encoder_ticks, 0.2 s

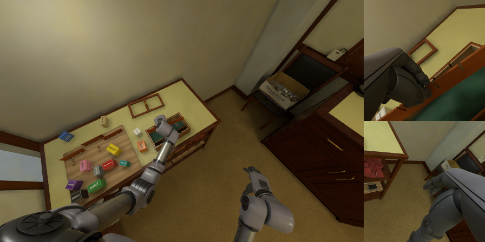R joints -18 0 137 0 -82 0, 350 -270 1103, 0 0 -100, 100 0 0, 96, tips 15 -12 123, 26 105 124, 5 106 125, -16 106 122, -40 102 103. L joints 12 -8 73 -41 -56 55, 556 278 982, 8 5 -100, -75 -65 -9, 0, tips 14 -41 123, 21 -53 125, 5 -53 125, -12 -43 56, -28 -40 51. Torso joints 688. Base. Camera 221 22 1783, 44 16 -88, 34 -94 0
1841,2046,3610,2047,1113,2047,96,15,-12,123,26,105,124,5,106,125,-16,106,122,-40,102,103,2188,1957,2883,1585,1406,2673,0,14,-41,123,21,-53,125,5,-53,125,-12,-43,56,-28,-40,51,688,0,0,2048

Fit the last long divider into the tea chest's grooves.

1841,2045,3610,2047,1113,2046,96,15,-12,123,26,105,124,5,106,125,-16,106,122,-40,102,103,2186,1959,2866,1573,1422,2693,0,20,-76,102,19,-31,114,5,-34,113,-12,-43,56,-27,-40,51,688,0,0,2048
